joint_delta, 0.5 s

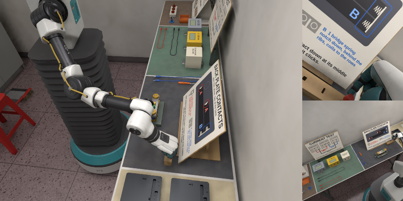R joints 29 43 59 46 -58 -16, 520 -588 75, 0 0 -100, 99 -12 0, 2, tips 15 35 125, 16 59 126, 7 44 70, -10 40 62, -21 40 56. Torso joints 394. Base. Camera 505 -1077 877, -6 70 -71, 100 3 -5

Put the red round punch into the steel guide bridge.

R494530565508451542498t501509498i501491497m500500495r500501497l500502497 B500500500
